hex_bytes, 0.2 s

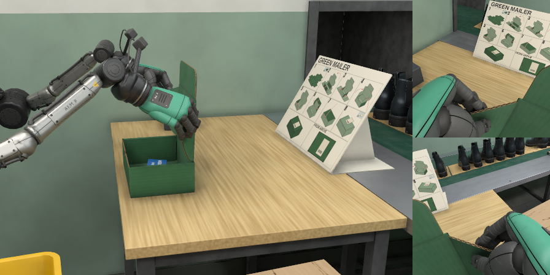R -41 281 1039, 29 71 64, 90 1 -43, 0, tips 16 40 124, 22 52 124, 4 52 126, -13 53 121, -27 50 109. L -105 281 1318, 55 72 -43, -61 -1 -79, 0, tips 15 -38 123, 21 -50 125, 4 -52 125, -13 -53 122, -27 -49 109. Base. Camera 1211, 0 29 96, 100 0 0

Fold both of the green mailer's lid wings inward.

8037B38016B480992FFFF8008008008008008008008008008008008008008008008028507FD94A8106C9FFF800800800800800800800800800800800800800800800800800800
